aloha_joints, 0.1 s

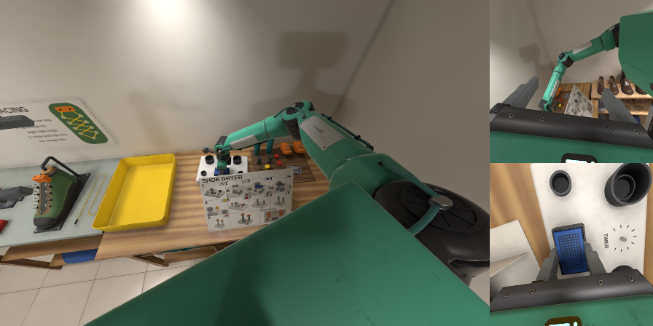R joints 74 24 -117 68 -89 45 -17, 661 -161 94, 7 13 -99, 89 -46 0, 43. L joints 33 43 2 122 131 -78 125, 430 205 663, -10 -99 -11, -92 13 -37, 110. Torso joints 852. Base. Head -27 52. Camera 123 -33 856, 55 -28 -79, -46 -89 0
[0.570, 0.751, 0.028, 2.123, 2.280, -1.367, 2.184, 1.00, 1.289, 0.422, -2.034, 1.180, -1.562, 0.791, -0.297, 0.39, 0.852, 0.000, 0.000, 0.000, -0.473, 0.908]

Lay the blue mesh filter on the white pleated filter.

[0.570, 0.752, 0.029, 2.123, 2.280, -1.367, 2.184, 1.00, 1.273, 0.405, -2.035, 1.150, -1.562, 0.793, -0.303, 0.37, 0.852, 0.000, 0.000, 0.000, -0.472, 0.907]
